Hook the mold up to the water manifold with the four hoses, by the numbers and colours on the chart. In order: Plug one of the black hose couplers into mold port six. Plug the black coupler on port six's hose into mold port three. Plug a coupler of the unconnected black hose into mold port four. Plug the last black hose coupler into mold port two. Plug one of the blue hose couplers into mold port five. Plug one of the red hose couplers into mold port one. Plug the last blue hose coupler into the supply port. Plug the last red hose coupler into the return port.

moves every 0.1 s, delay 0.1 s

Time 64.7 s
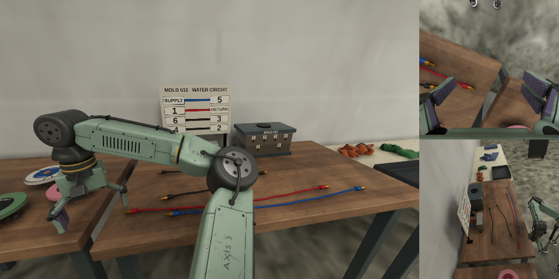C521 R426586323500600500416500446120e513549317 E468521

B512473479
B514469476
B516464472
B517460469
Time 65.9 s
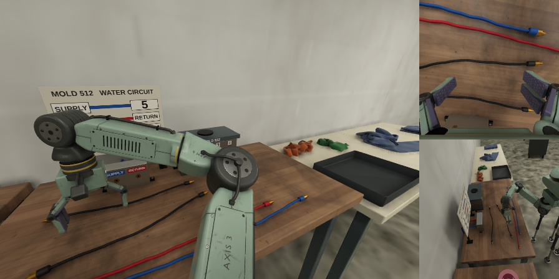C521 R426586323500600500415500447120e513549317 E468521

B516462470
B515466474
B513470477
B511476481
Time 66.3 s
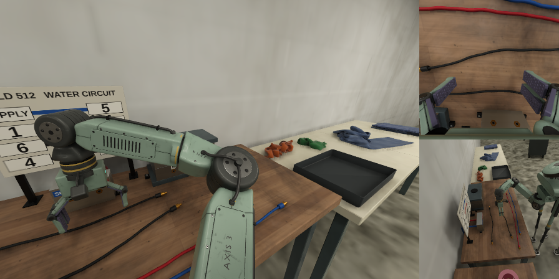C521 R426586323500600500415500447120e513549317 E468521

B508481485
B506486489
B504492494
hold
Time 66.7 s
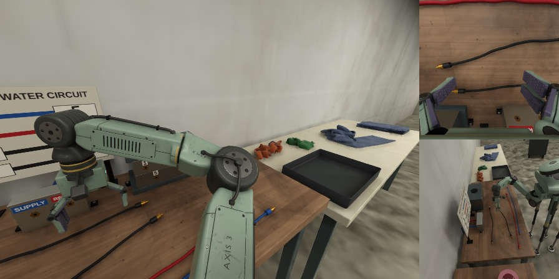C521 R426586323500600500416500447120e513549316 E468521

hold
hold
hold
hold
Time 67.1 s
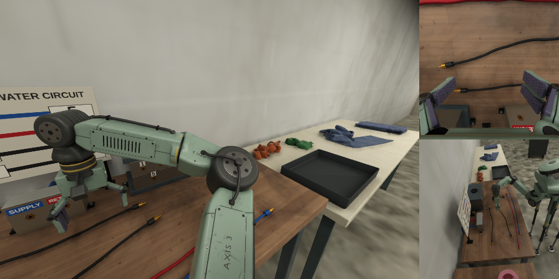C521 R426586323500600500416500446120e513549317 E468521

E504503
E524515
E555534
E586554
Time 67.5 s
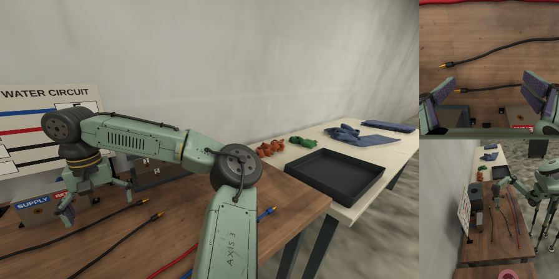C523 R431585327500600500413500450120e517548316 E470523

E603564
E597561
E570544
hold
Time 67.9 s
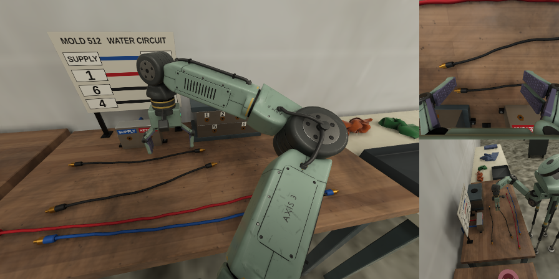C537 R476579347500600500401500487120e551542304 E493537

hold
hold
hold
hold
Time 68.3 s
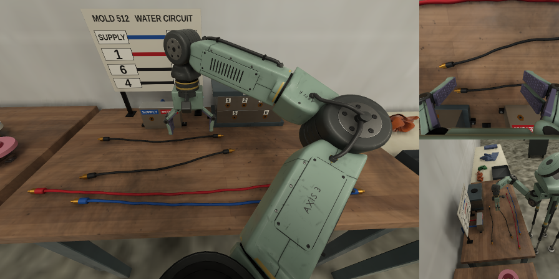C540 R487577350500600500400500496120e558540300 E498540

hold
R500497500501503500460
R502495500501507500460
R506493500502512500460
R510493500503516500500
R512494500503518500500e507497490
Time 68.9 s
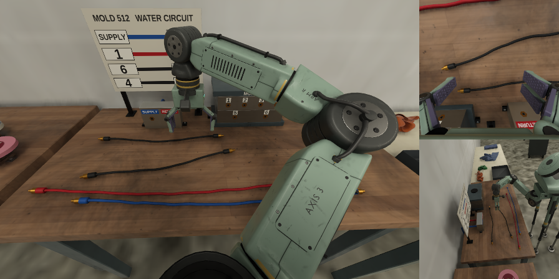C540 R488576350500600502400500506120e559539298 E498540

R513496500503518499500e508504495
R514498501503519499500e507503494
R513500500503518499460
R513500500503519498460
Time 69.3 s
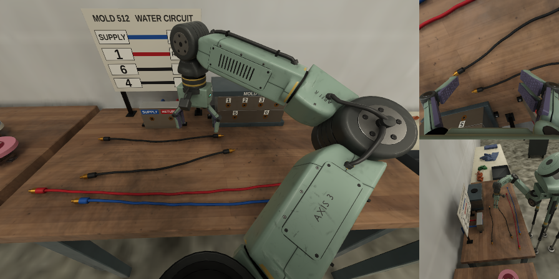C540 R493574350502600506405500531109e562539295 E498540

R513500500503519498460e505499494
R513501500502519498460e505505499
R512502500502518498460e504503497
R512501500503518498463
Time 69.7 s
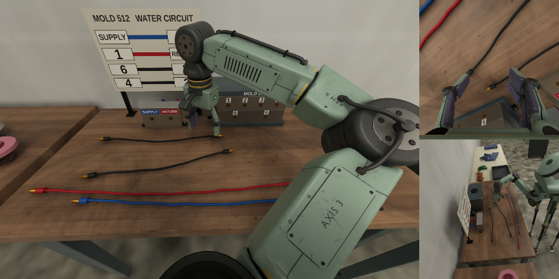C540 R498574350506599509417500556073e564538292 E498540

R512500500503519498500
R513501500502519498500
R513502500502518497500e501498497
R513502500502518497500e502504501
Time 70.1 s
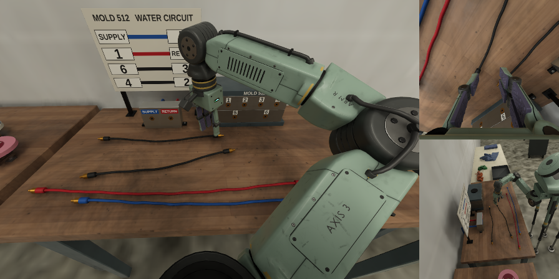C540 R503574350512599510435500576037e565536289 E498540

R513502500502518497500e502502500
R513502500501519497500
R514502499501519497500
R514503499501518497500
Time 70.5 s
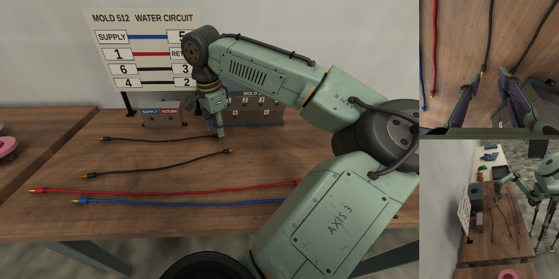C540 R509575350518598509457500590036e565536288 E498540

R514504500501516497500
R512506500500510498500
R510507500
R506505500500501500500
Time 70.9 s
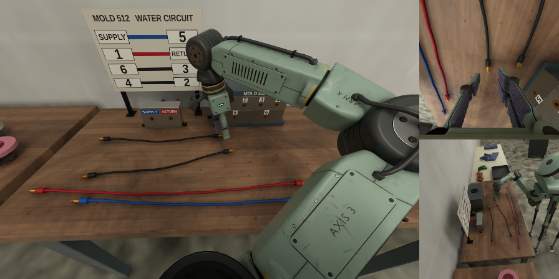C540 R514577350523597505477500597036e566534286 E498540

hold
hold
hold
hold
R500510499500499500500
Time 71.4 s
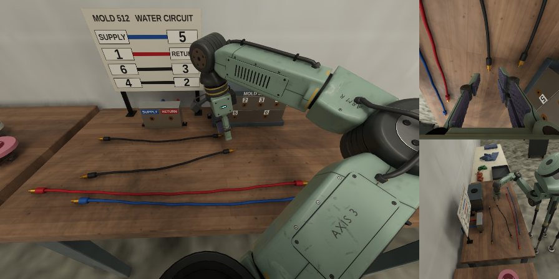C540 R516578350523597505478500598036e566535286 E498540

R500522499500498500500
R501533499500498500500e508512500
R500537499500498501500e508513500
R500535499500498501500
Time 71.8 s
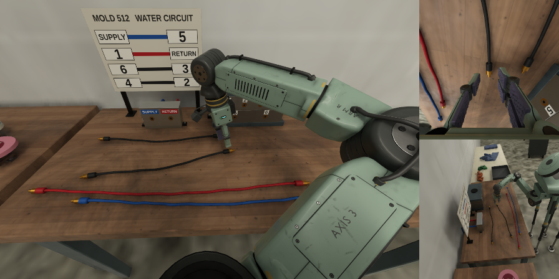C540 R516588349523597506476500597036e568538286 E498540

R500530500
R500521500
R500512500
hold
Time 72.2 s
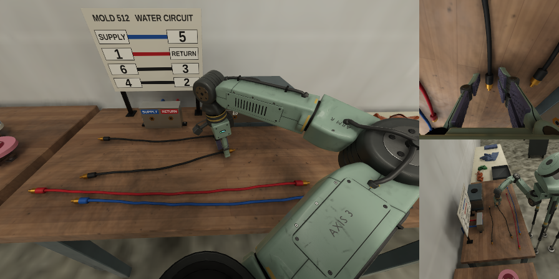C540 R516599349523597506475500597036e571544287 E498540

R500501500
R500501500500500500464
hold
hold
hold
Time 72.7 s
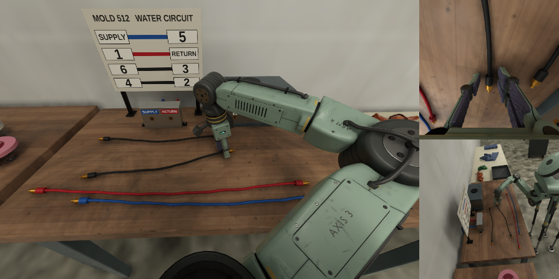C540 R516599349522597507475499597033e571544287 E498540

hold
hold
hold
hold
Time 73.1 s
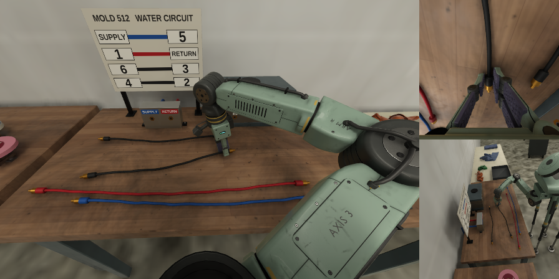C540 R516599349523597506475500597017e571544287 E498540

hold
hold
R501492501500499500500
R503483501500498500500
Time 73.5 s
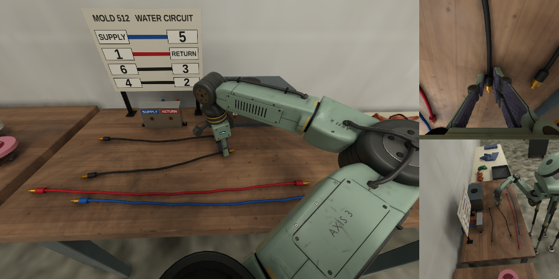C540 R516599349523597506475500597016e571544287 E498540

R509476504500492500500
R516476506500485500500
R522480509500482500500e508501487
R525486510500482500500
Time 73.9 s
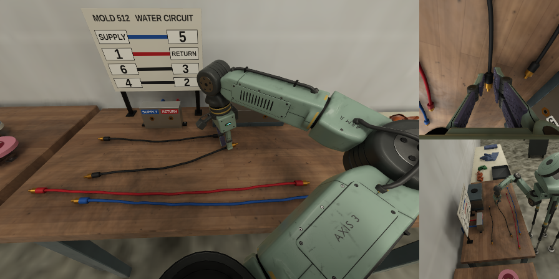C540 R520591351521597509464500593018e572543285 E498540

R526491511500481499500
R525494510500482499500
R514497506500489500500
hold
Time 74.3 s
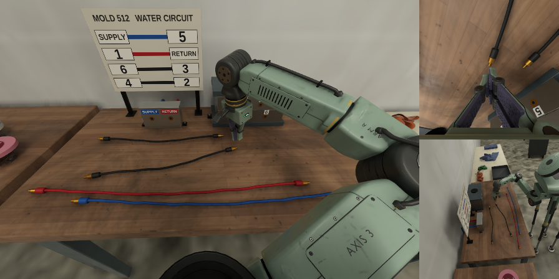C540 R530586355519597514441500581000e576546280 E498540

hold
R496499499500503500536
R491498497500507500500
R484496495500512499500
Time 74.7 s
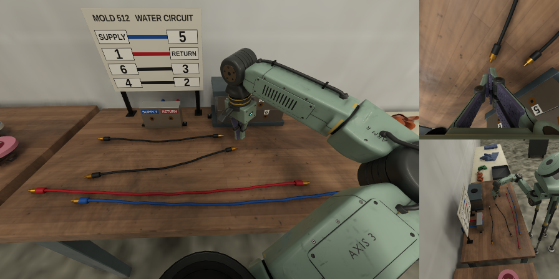C540 R531586355518597514439500579000e577547279 E498540

R480495494500516499500
R479495494500518499500
R481496495500517500500
R485497496500512500500
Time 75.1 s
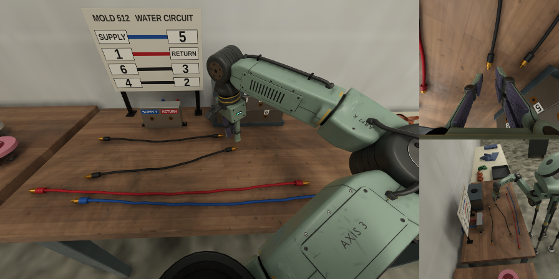C540 R523584353522597510456500590030e572542283 E498540

R490497497500508500500
R495499498
hold
R500500500
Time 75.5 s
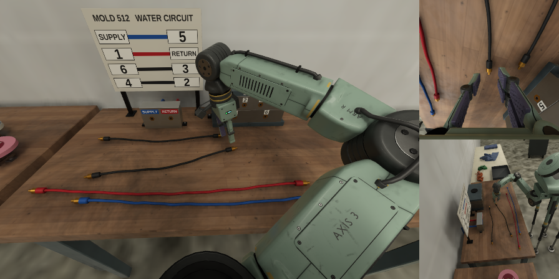C540 R519583352523597507468500595036e569539286 E498540

hold
R500502500e500497498
R500512500
R500524500
R500533500
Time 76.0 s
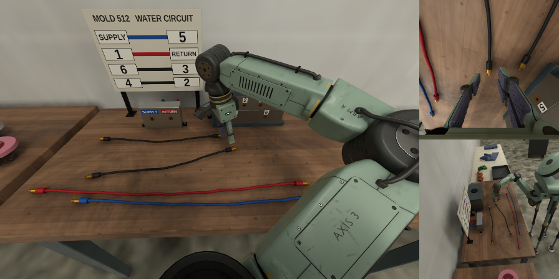C540 R519585352523597508468500595036e569539286 E498540

R500535501
R500526500
R500516500
R500506500
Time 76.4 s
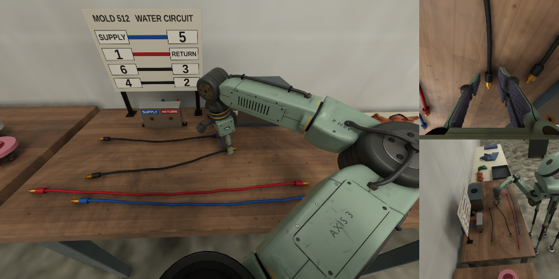C540 R519598352523597507468500595036e572546287 E498540

R500502500
R500501500500501500500
R500501500500501500464
hold
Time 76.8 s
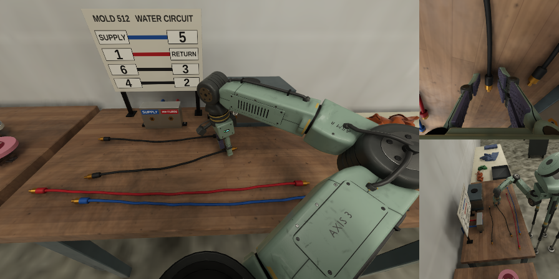C540 R519599352523597508468500595036e572546287 E498540

hold
hold
hold
hold
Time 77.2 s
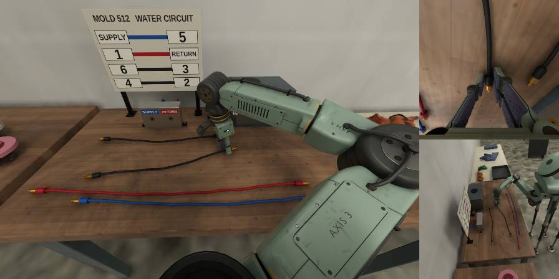C540 R519599352523597508469500595017e572546287 E498540

hold
hold
hold
hold
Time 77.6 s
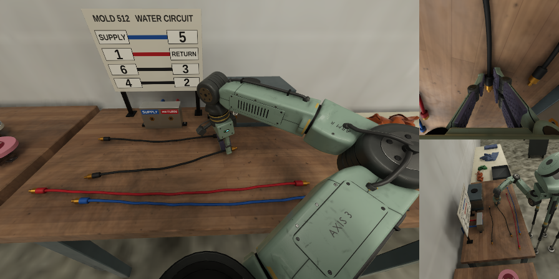C540 R519599352523597508469500595016e572546287 E498540

R501492500500499500500e499494496
R504482501500497500500e499491494
R510475504500491500500e502494491
R516474507500484500500e506499489
R522479509500481500500e509503487
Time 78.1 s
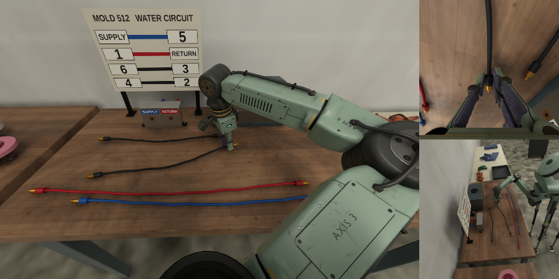C540 R520593352522597509464500593016e572544285 E498540

R526485509500481500500
R527491510500480500500
R527494510500480500500
R526496510500480500500
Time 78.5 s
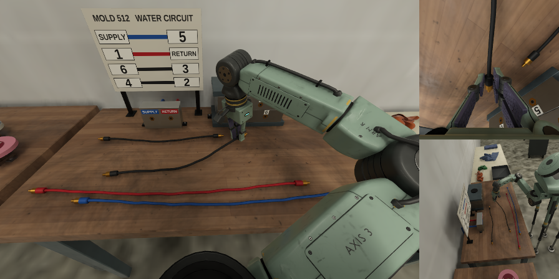C540 R530586356519597514439500580016e576547280 E498540

R526497510500480500500
R524498510500480499500e507510492
R525499511500480499500e507509492
R525499511500480500500e506510494
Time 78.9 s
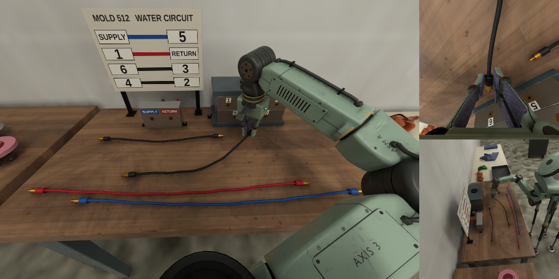C540 R541585360514597519419500559016e580552277 E498540

R526500511500480500500e506512495
R525500511500480500500e505511496
R525500512500480499500
R526501513500480499500
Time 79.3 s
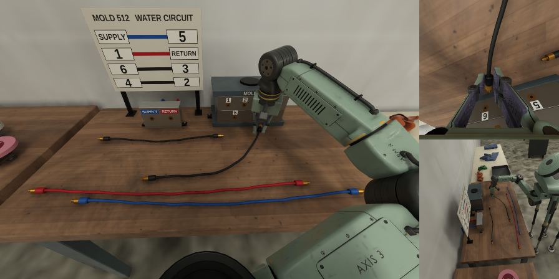C540 R551585365507597522406500534016e582557275 E498540

R526503515500481500500
R525504518500481500500
R521504519500484499500
R514505517500489499500
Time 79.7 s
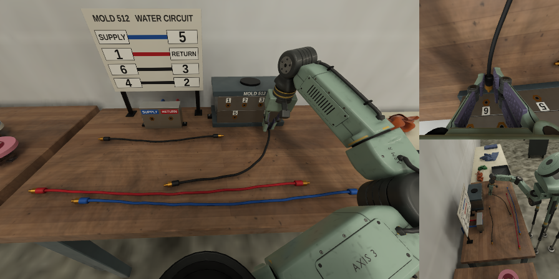C540 R562586371501597522400499507016e583561277 E498540

R506504514501495500500
R502503508
hold
R500500500500500499500
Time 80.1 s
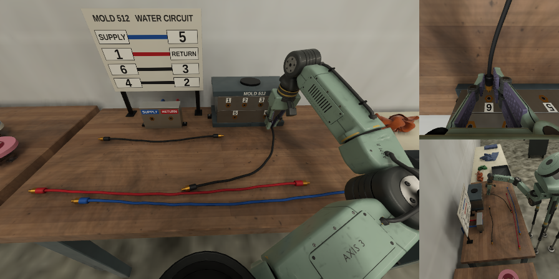C540 R566588377499597523400500497016e582563281 E498540

hold
R499499501
R499499506e497497504
R499499511e494494510
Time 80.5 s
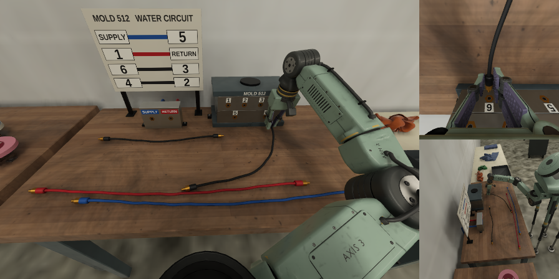C540 R566588377500597523400500497016e581563281 E498540

R499500513
R499500513500499500500
R500500511
R500500509500500500500
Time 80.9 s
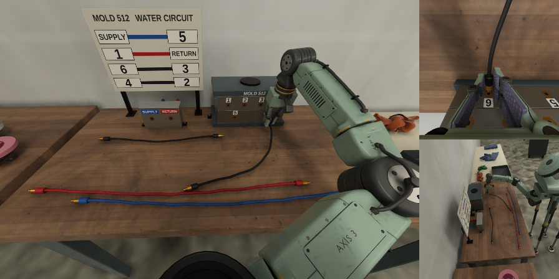C540 R565587382499597523400500496016e579561285 E498540

R500500507
R500500507
R500500509
R499500511501500500500
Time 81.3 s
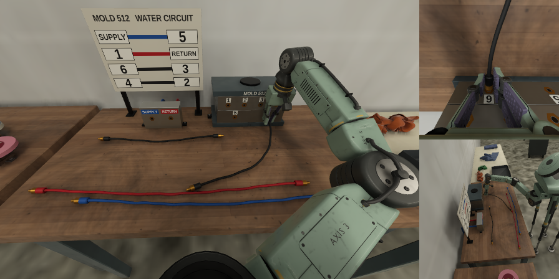C540 R566587385499598522400500496016e577561288 E498540

R499500512502500500500
R499501513503500500500
hold
hold
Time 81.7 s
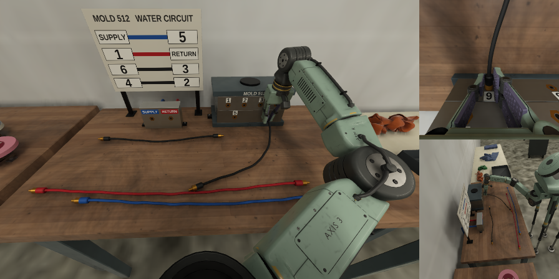C540 R566588388499598522400500496017e575561291 E498540

hold
R500499503
R500499500502500500500
R500499499
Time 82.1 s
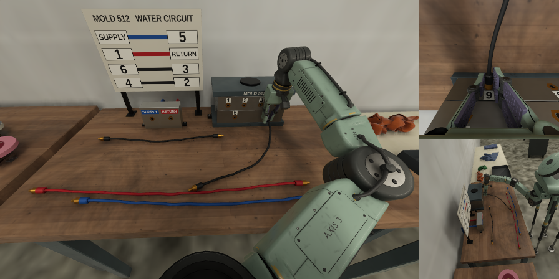C540 R566588388499597522400500496017e575561291 E498540

R500499498
R499499498500500500500
hold
hold
R500499498500500500519
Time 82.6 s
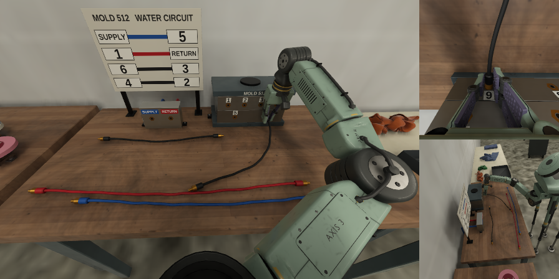C540 R565588388499597523400500496017e576561290 E498540

hold
hold
hold
hold
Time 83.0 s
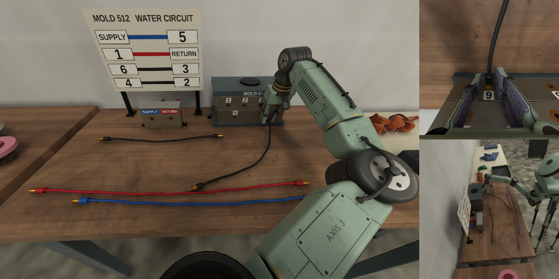C540 R566587387499597523400500497032e576561290 E498540

hold
R500499499
R498494494e502494494
R496487487500499500500
R490481477500494500500
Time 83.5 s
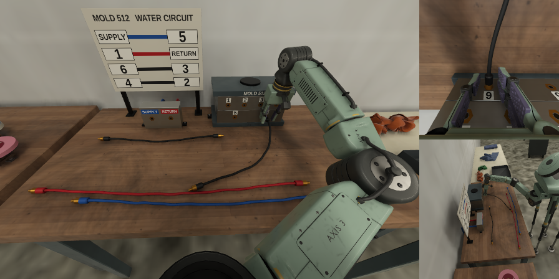C540 R565587386499597523400500496036e576561289 E498540

R483480471499488500500
R478483469500483500500
R476487470500481500500e508497482
R476492472500480501500e507491479
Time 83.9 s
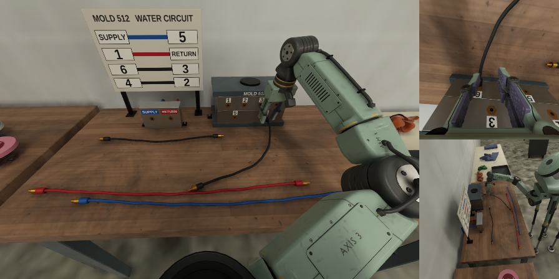C540 R559579376497597523402501482036e580559282 E498540

R476494474499480501500e504488483
R476496475499479501500
R476496476499479500500
R477497477500479500500e504502491
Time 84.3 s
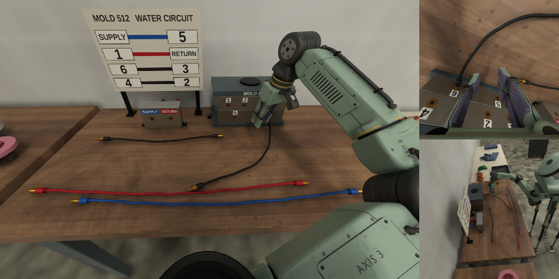C540 R550576365490597521410501456036e582556275 E498540

R478498478500480501500e502492488
R478498478499480501500e502493489
R477499478499480501500e502501495
R477499479500480500500e502506499
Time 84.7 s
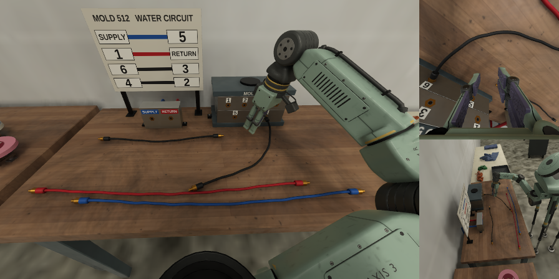C540 R540575356484597518427501432036e583555271 E498540

R479500479500480500500e501499495
R478499479499480500500e500492492
R478500479499480501500e500495495
R478500479500480501500e501504501
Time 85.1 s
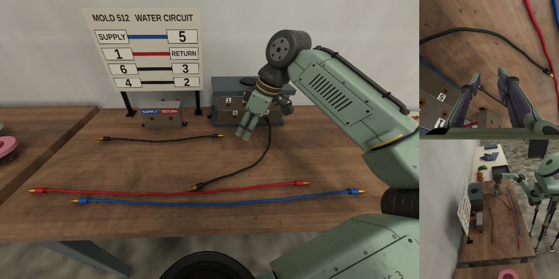C540 R531575347480597512449501414036e584554268 E498540

R478501479500480501500e501507504
R477501479499480500500e500502503
R477501478499480500500e498491498
R477501478500480500500e498492498
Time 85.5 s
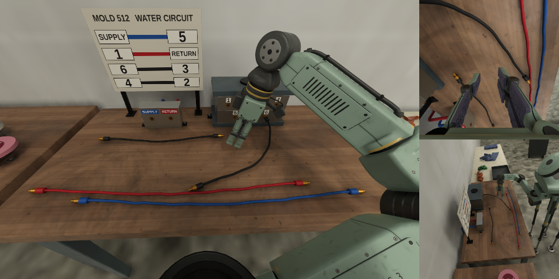C540 R522575338477597506476500403036e584555269 E498540

R477501477500479501500e498498503
R476501477499480501500
R475501477499480501500
R473501476500480500500
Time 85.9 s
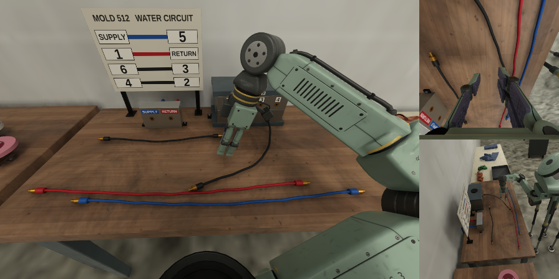C540 R512576329476597499504500400036e583554269 E498540

R474502475500480500500
R474502475500481500500e495500513
R475503476499483501500
R480504482499490501500
